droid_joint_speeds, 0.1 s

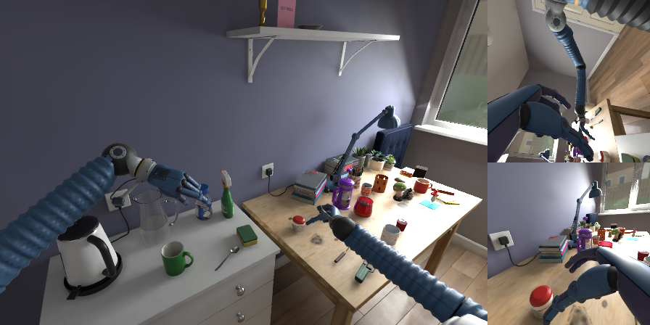R joints -18 50 17 102 3 -43 113, 619 -776 128, 77 7 -63, 20 -97 15, 88, tips 15 -10 141, 24 93 142, 6 93 142, -9 31 70. L joints 68 12 -60 88 120 -75 -91, 625 -235 403, -1 -62 -79, 85 41 -33, 55, tips 15 8 141, 15 -91 142, 7 -34 80, -9 -31 70. Torso joints 469. Camera 74 -55 799, 77 -48 -43, -53 -85 0

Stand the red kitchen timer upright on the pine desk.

done
